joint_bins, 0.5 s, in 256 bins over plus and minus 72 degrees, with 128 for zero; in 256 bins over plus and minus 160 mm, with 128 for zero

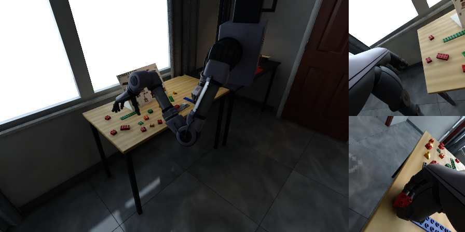R joints -18 37 105 69 -69 -70, 313 -344 21, 0 0 -100, 33 94 0, 27, tips 15 24 126, 22 67 126, 5 67 127, -11 40 66, -27 38 59. L joints 8 26 131 23 -99 17, 460 340 288, 0 0 -100, -100 0 0, 96, tips 15 12 123, 26 -105 124, 5 -106 125, -16 -106 122, -40 -102 103. Torso joints 534. Base. Camera -110 968 789, 37 -75 -55, -90 -43 -1

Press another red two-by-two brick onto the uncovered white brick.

128 128 128 128 128 128 27 132 157 111 127 113 121 128 114 120 128 128 124 128 128 126 128 128 128 128 128 128 255 128 128 128 128 128 128 128 128 128 128 128 128 128 128 128 128 128 128 128
